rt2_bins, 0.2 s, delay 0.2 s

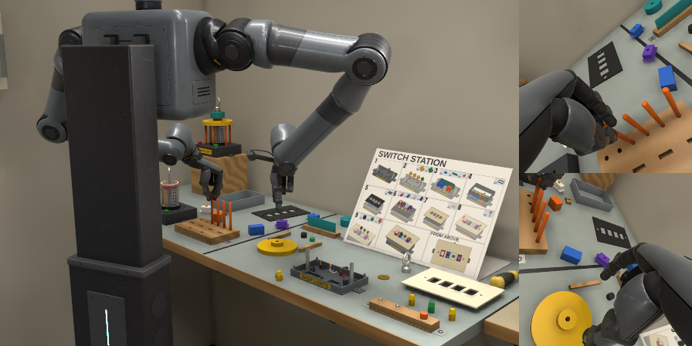R 341 -209 141, 0 0 -100, 93 37 0, 46, tips 16 4 123, 27 88 125, 6 44 75, -13 40 66. L 412 49 115, 0 -1 -100, -93 37 -1, 0, tips 17 -38 123, 24 -54 125, 6 -53 125, -13 -40 64. Base. Camera -1151 -834 581, 89 41 -21, 42 -91 -1

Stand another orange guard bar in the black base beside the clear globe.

0 128 128 128 128 128 128 133 128 128 128 128 128 128 128 128 128 128 128 128 122 143 139 128 128 145 255 128 128 128 128 128 128 128 128 128 128 127 128 128 128 128
